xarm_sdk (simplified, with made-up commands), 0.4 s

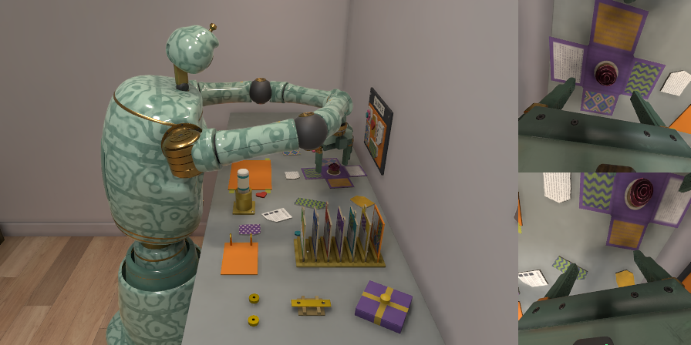R 594 -80 94, -1 1 -100, 97 26 0, 100. L 658 49 56, 0 -2 -100, -99 15 0, 100. Base. Camera 72 -1186 713, 21 86 -47, 97 -24 -1
right.set_servo_cartesian([594.1, -80.0, 94.2, -179.8, -0.5, 105.1])
right.set_gripper_position(773)
left.set_servo_cartesian([658.0, 48.7, 56.2, -179.7, -1.3, -98.6])
left.set_gripper_position(774)
base.move(0.0, 0.0, 0.0)

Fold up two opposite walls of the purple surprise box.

right.set_servo_cartesian([627.6, -76.3, 49.5, -179.8, -0.8, 86.7])
left.set_servo_cartesian([670.0, 123.7, 53.7, -179.8, -0.7, -98.5])
base.move(0.2, 0.2, 0.0)
